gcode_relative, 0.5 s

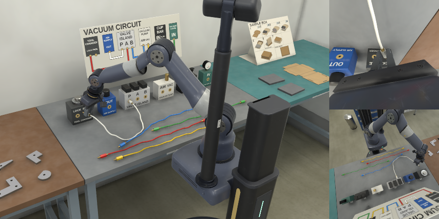R 581 374 957, 33 16 -93, -42 91 1, 15. Base. Camera -819 902 1867, 70 -49 -52, -56 -83 4

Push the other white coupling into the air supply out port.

G91 G1 X2.2 Y-106.6 Z-16.2 A-0.3 B-0.3 C-20.0 S0.0
